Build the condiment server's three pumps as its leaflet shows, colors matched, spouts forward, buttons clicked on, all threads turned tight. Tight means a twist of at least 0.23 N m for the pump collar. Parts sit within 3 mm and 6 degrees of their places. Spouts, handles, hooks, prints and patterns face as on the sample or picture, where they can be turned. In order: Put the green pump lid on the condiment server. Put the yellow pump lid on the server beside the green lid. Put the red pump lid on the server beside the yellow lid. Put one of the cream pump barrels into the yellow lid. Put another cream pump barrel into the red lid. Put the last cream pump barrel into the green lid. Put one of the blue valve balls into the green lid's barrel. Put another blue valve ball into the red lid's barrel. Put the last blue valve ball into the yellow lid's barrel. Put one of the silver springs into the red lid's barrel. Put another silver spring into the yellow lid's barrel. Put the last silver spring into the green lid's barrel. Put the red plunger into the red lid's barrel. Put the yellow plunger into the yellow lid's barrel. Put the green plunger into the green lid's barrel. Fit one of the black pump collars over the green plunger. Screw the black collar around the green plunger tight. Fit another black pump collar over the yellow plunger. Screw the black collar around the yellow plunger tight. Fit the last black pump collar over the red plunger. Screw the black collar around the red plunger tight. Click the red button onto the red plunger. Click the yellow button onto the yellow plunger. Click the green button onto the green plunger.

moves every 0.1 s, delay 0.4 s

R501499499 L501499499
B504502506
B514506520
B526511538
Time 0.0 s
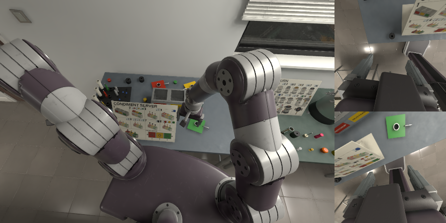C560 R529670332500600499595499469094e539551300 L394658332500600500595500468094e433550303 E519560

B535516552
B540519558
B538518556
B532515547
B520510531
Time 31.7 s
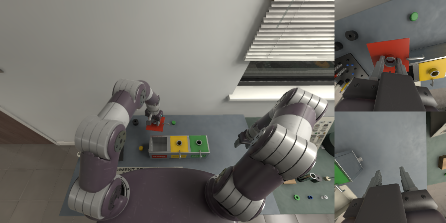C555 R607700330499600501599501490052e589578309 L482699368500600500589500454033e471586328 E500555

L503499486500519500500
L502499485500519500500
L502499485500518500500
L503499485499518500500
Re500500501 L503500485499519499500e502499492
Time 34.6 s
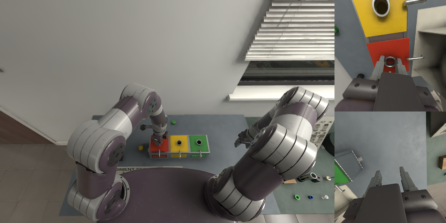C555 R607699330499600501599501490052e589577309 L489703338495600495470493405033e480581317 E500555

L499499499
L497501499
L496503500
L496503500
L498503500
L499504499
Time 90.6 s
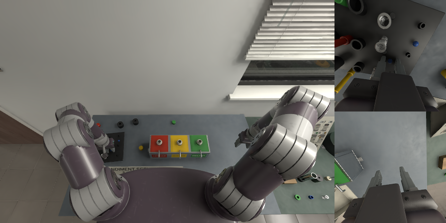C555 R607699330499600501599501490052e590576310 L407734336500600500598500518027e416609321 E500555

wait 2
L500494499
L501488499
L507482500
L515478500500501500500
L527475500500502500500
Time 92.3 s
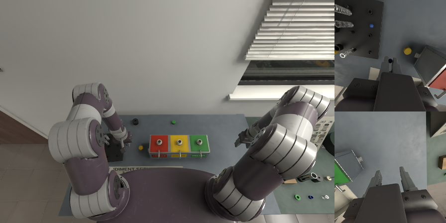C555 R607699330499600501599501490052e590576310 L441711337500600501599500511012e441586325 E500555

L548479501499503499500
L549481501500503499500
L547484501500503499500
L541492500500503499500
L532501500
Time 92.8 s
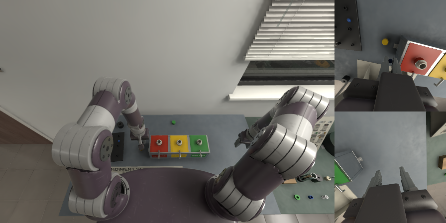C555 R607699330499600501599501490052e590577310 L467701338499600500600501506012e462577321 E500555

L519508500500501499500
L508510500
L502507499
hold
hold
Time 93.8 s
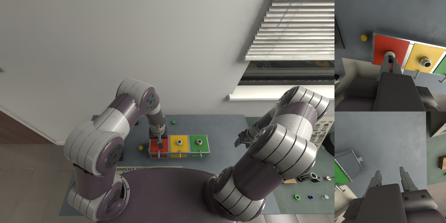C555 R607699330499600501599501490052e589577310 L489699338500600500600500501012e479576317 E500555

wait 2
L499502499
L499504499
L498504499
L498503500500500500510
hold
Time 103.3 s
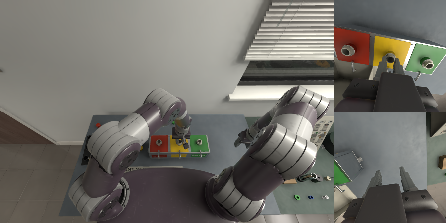C555 R606699330499600501599501490052e589577310 L519701338500600500600500501022e497583313 E500555

L459487494
L450496493
L446502493
L445505493
L445506492
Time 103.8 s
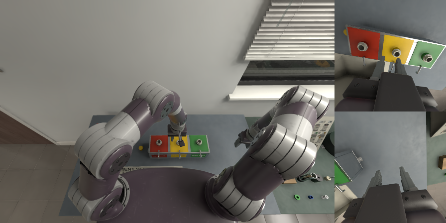C555 R606699330499600501599501490052e589577310 L511691337501600500600499501031e491573311 E500555

L445506492
L446506493
L445506492
L445506492
Re500500501 L445506493e460505501
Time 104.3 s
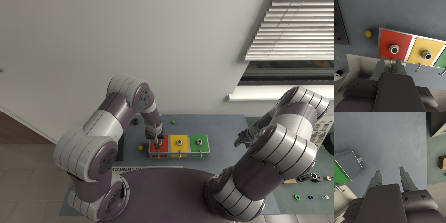C555 R607699330499600501599501490052e589577310 L483692334501600500600499501031e476569313 E500555

L445506492
L445506493
L445506493
L445506493
L444506494
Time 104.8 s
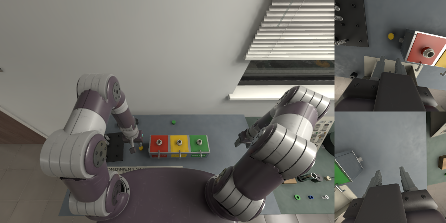C555 R607699330499600501599501490052e590576310 L458695331500600500600500501031e456570316 E500555

L445506495
L445506495
L446511494
L450517494
L461525496
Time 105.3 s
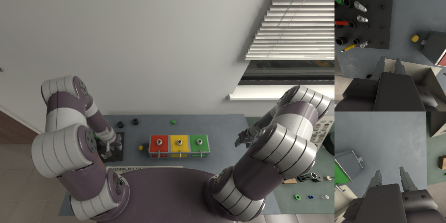C555 R607699330499600501599501490052e590576310 L426699327500600500600500501031e433572316 E500555

L474530497
L486525498
L494517499
L499508499501500500500
L500502499
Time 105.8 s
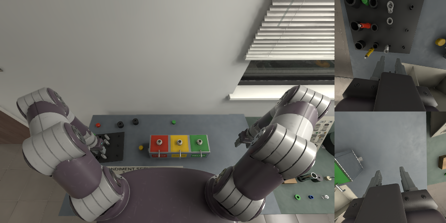C555 R607698330499600501599501490052e590576310 L403708324500600500600500501031e413581312 E500555

hold
hold
L500503499
L500508499
L499515499
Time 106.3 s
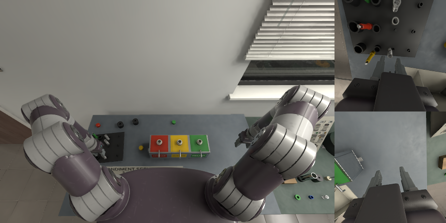C555 R607698330499600501599501490052e590576310 L400715324500600500600500501031e409589313 E500555

L499519499
L500517499
L500511499
L500505499
hold
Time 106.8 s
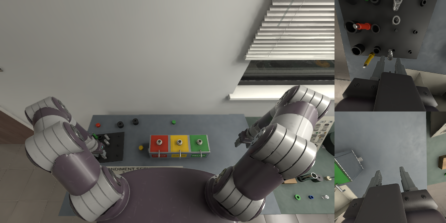C555 R607698330499600501599501490052e590576310 L400719324500600500600500501031e408592313 E500555

hold
L500499499500501500483
hold
L500499499500500500500
hold
hold
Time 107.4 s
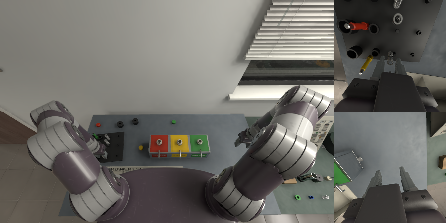C555 R607698330499600501599501490052e590576310 L400724324500600500600500501031e408598314 E500555

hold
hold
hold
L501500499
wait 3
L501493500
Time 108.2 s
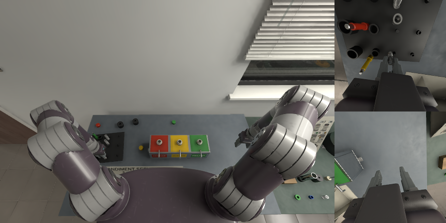C555 R607698330499600501599501490052e590576310 L400724324500600500600500500016e408598314 E500555

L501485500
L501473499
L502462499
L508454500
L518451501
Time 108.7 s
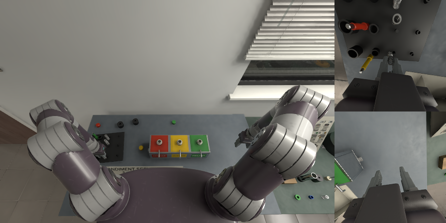C555 R607698330499600501599501490052e590576310 L400723324500600500600500500016e408597314 E500555

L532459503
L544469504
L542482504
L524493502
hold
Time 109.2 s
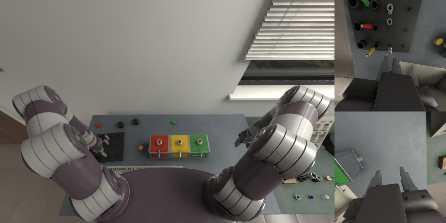C555 R607698330499600501599501490052e590576310 L406701325500600501600500500014e414578311 E500555

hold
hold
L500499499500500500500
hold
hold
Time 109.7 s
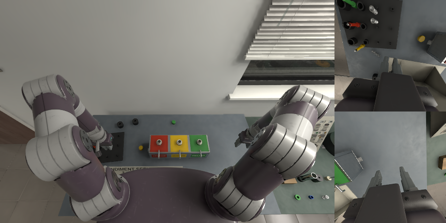C555 R607699330499600501599501490052e590576310 L419694326500600500600500500014e426569312 E500555

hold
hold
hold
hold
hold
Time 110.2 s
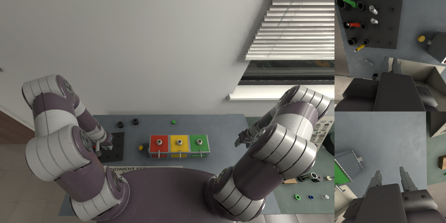C555 R607699330499600501599501490052e590576310 L419694326500600500600500500014e426569312 E500555

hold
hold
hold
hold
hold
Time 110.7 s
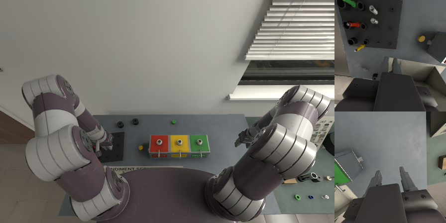C555 R607698330499600501599501490052e590576310 L419694326500600500600500500014e426569312 E500555

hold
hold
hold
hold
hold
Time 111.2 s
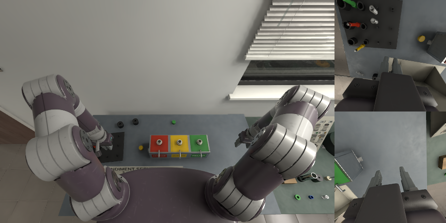C555 R607698330499600501599501490052e590576310 L419694326500600500600500500014e426569312 E500555

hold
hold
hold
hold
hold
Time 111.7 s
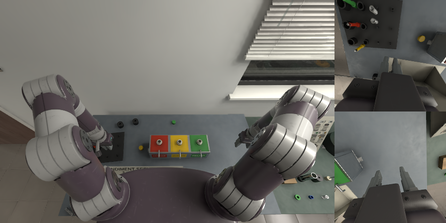C555 R607698330499600501599501490052e590576310 L419694326500600500600500500014e426569312 E500555

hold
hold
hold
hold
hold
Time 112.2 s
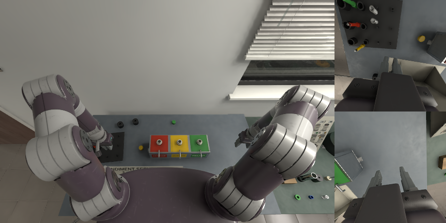C555 R607698330499600501599501490052e590576310 L419694326500600500600500500014e426569312 E500555

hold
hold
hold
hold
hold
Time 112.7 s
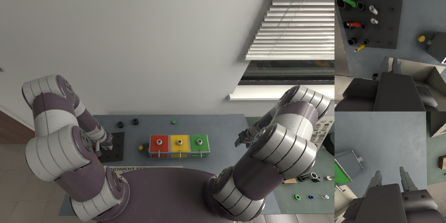C555 R607698330499600501599501490052e590576310 L419694326500600500600500500014e426569312 E500555

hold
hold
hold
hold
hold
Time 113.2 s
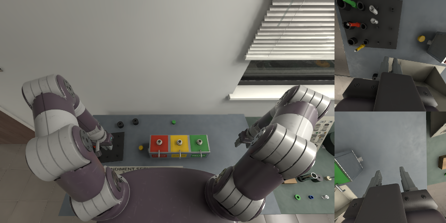C555 R607698330499600501599501490052e590576310 L419694326500600500600500500014e426569312 E500555

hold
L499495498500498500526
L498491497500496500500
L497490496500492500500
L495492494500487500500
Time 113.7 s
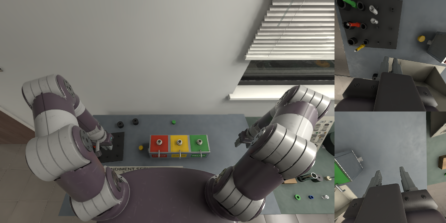C555 R607698330499600501599501490052e590576310 L419694326500600500600500500014e426569312 E500555

L494494493500484500500
L493496492500482500500
L493497491500481500500
L493498491500480500500
L493498491500481500500
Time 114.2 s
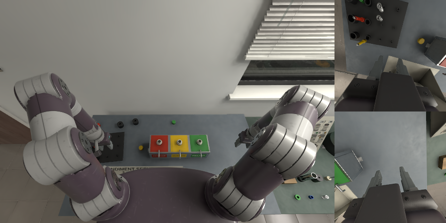C555 R607698330499600501599501490052e590576310 L418690324500600500599500515040e426566310 E500555

L493498492500481500500
L493498492500481500500
L493498492500481500500
L493498491500481500500
L493498491500481500500
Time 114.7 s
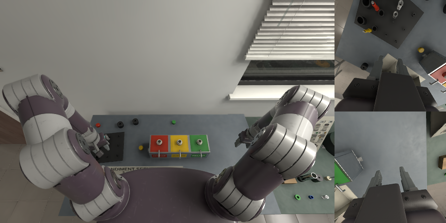C555 R607698330499600501599501490052e590576310 L414689320500600500587500549040e423564307 E500555

L493498491500481500500
L493498492500481500500
L493498492500481500500
L493498491500481500500
L493498491500481500500
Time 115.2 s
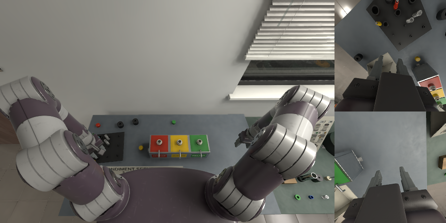C555 R607698330499600501599501490052e590576310 L410689316500600500564500577040e420563304 E500555

L493498491500481500500
L493498491500481500500
L493498491499481500500
L494500492499483500500
L495503493500485501500
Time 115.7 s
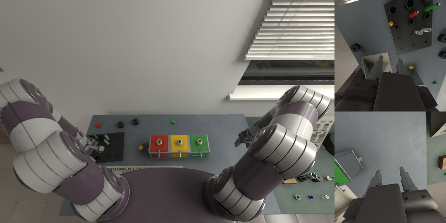C555 R607698330499600501599501490052e590576310 L407688312500600501533499594040e417562301 E500555

L496505495500490501500
L498506497500494500500
L499504498
hold
hold
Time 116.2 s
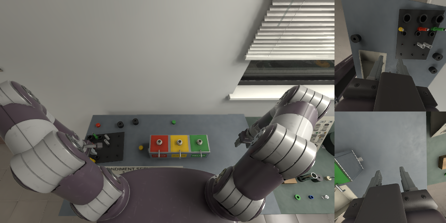C555 R607698330499600501599501490052e590576310 L404688308500600500502500600040e414562298 E500555

hold
L499495496
L496492492
L490492482
L483493471
L478495462
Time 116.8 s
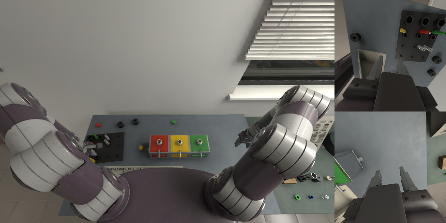C555 R607698330499600501599501490052e590576310 L403690308500600500499500600040e413564299 E500555

L475497457
L473499455
L473500455
L473500454
L473500453
